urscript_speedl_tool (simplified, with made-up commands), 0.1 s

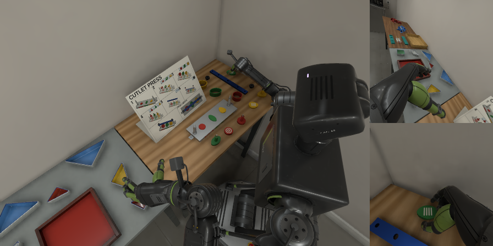R 275 854 1039, -36 87 34, 70 1 72, 37, tips 15 11 125, 15 83 126, 7 44 74, -10 41 66, -22 39 60. L -155 530 202, -39 54 75, 88 -4 48, 96, tips 15 12 123, 21 -106 124, 4 -106 125, -13 -107 122, -28 -104 102. Base. Camera 886, -5 81 58, 100 6 0

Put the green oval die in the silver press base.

right: speedl(in_tool([-0.008, 0.003, 0.024, 0.00, 0.00, 0.00]), a=5)
right: rq_move(155)
right: set_thumb([0.000, 0.000, 0.000])
right: set_index([0.000, 0.000, 0.000])
right: set_middle([0.000, 0.000, 0.000])
right: set_ring([0.000, 0.000, 0.000])
right: set_little([0.000, 0.000, 0.000])
left: speedl(in_tool([0.000, 0.000, 0.000, 0.00, 0.00, 0.00]), a=5)
left: rq_move(0)
left: set_thumb([0.000, 0.000, 0.000])
left: set_index([0.000, 0.000, 0.000])
left: set_middle([0.000, 0.000, 0.000])
left: set_ring([0.000, 0.000, 0.000])
left: set_little([0.000, 0.000, 0.000])
set_base([0.000, 0.000, 0.00])
